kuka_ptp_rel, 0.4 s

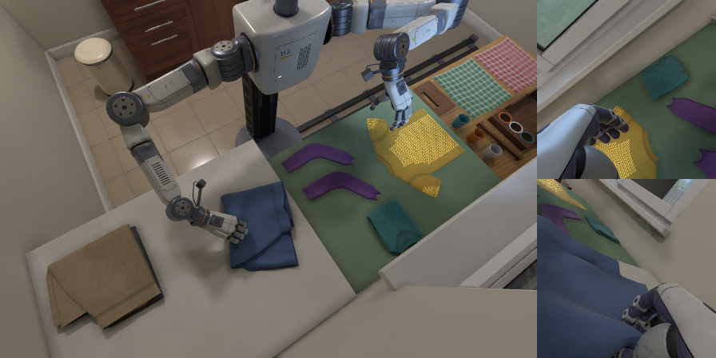R joints 101 86 -124 90 158 -38 -88, 512 -436 22, 25 26 -93, 65 66 36, 15, tips 16 35 122, 21 64 124, 4 66 124, -12 64 122, -28 65 109. L joints 111 51 -89 132 74 -93 87, 454 164 212, 0 0 -100, -99 -14 0, 83, tips 15 2 125, 21 -96 125, 4 -96 125, -13 -96 122, -28 -97 106. Torso joints 596. Base. Camera 699 -446 914, -31 20 -93, 49 87 3

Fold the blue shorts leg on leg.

R: PTP_REL {A1 -0.24, A2 0.04, A3 -0.02, A4 -0.17, A5 0.37, A6 -0.10, A7 -0.50}
R: GRIP(11.8)
R: SET_thumb({thumb_x 0.4, thumb_y -1.1, thumb_z 1.1})
R: SET_index({index_x 0.1, index_y -1.4, index_z 0.6})
R: SET_middle({middle_x 0.0, middle_y -2.9, middle_z 1.2})
R: SET_ring({ring_x -0.2, ring_y -3.6, ring_z -0.2})
R: SET_little({little_x 0.0, little_y -2.6, little_z 0.6})
L: PTP_REL {A1 -0.01, A2 -0.06, A3 -0.01, A4 -0.04, A5 0.00, A6 -0.01, A7 0.01}
